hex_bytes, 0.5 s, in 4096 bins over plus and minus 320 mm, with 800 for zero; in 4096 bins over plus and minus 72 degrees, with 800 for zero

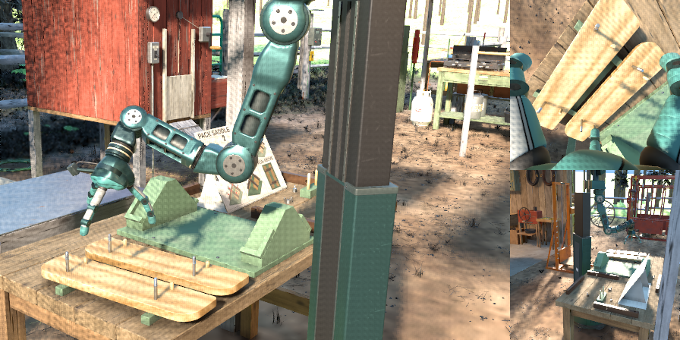R -333 481 1364, -13 99 7, 34 -2 94, 148, tips 0 -100 142, 88 51 142, -88 51 142. Base. Camera 641, 1 25 97, 100 -4 0

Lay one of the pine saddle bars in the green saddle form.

6727CAA0980D72E8E90008008358167BC7D98258447DA825800800800
